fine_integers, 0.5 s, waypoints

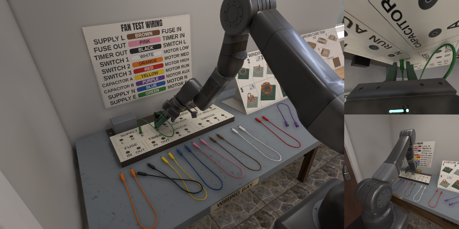R 731 167 874, 36 63 -69, -87 50 0, 24. Base. Camera 29 431 1335, 78 -38 -49, -48 -88 -9
73078,16693,87382,-11945,20657,5119,2364,0,0,0

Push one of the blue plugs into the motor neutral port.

69295,12289,97124,-12872,20456,4274,2364,-18,11,1
